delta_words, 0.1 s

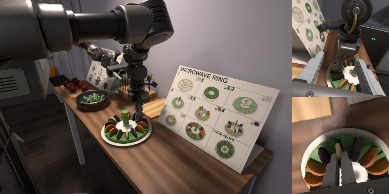R -48 428 726, 0 100 0, 61 0 -79, 6. L -109 291 846, 56 23 -80, -82 0 -58, 60. Base. Camera 497, -2 43 90, 100 4 0

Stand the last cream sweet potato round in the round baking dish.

R left 1 down 14 tipaway 0 open 1 L right 0 tipaway 0 B500500500
